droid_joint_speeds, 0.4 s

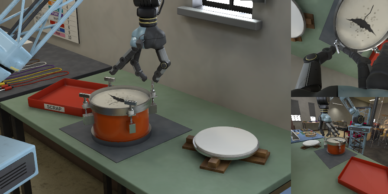R joints 36 45 47 90 -36 61 -79, 785 -70 1002, 0 0 -100, -16 99 0, 20, tips 0 -23 176, 30 125 157, 0 20 178, -30 125 157. Torso joints 496. Camera -557 -877 1555, 79 49 -37, 52 -86 -3

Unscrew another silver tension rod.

[-0.23, -0.26, -0.36, 0.20, 0.34, -0.19, 1.53, 0.87, 0.000, 0.000, 0.000, 0.000, 0.000, 0.000, 0.000, 0.000, 0.000, 0.000, 0.000, 0.000, 0.000]
